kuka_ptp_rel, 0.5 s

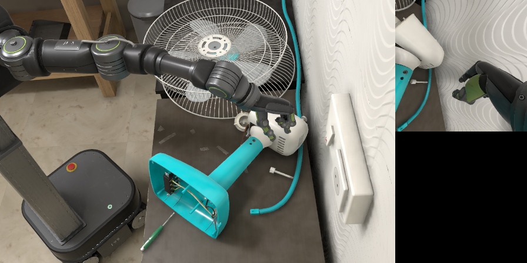R joints 91 46 -98 28 -68 52 111, 401 -747 194, -20 -45 -87, 93 -35 -3, 16, tips 16 28 113, 18 70 113, 6 50 71, -12 46 63, -26 44 58. Torso joints 720. Camera -128 -1172 1102, 34 51 -79, 72 -69 -13

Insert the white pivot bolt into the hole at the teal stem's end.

PTP_REL {A1 -1.33, A2 -0.25, A3 0.64, A4 0.43, A5 0.92, A6 -0.58, A7 -0.36}
SET_torso({t1 -44.7})
